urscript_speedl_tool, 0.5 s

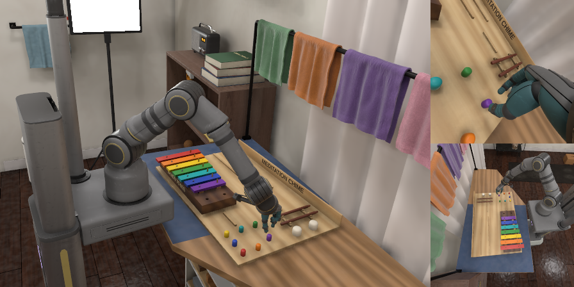R 204 776 1007, -1 100 0, 68 0 74, 12, tips 12 22 104, 13 57 105, 5 36 62. Base. Camera 838, 2 44 90, 100 -4 0

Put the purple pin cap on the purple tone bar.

speedl(in_tool([-0.004, 0.002, 0.035, -0.02, -0.01, 0.00]), a=5)
rq_move(211)
set_thumb([0.000, 0.000, 0.000])
set_index([0.000, 0.000, 0.000])
set_middle([0.000, 0.000, 0.000])
set_base([0.000, 0.000, 0.000])
